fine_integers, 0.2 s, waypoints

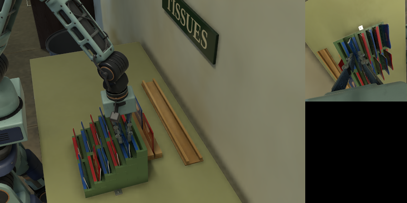R 398 -190 170, 7 6 -100, -99 9 -6, 14. Base. Camera 218 -1031 971, 25 75 -61, 95 -32 -1
39754,-18993,16956,-20546,22545,-41,1403,0,0,0

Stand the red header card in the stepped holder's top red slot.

40688,-18073,20189,-20573,22487,-29,1400,24,24,0
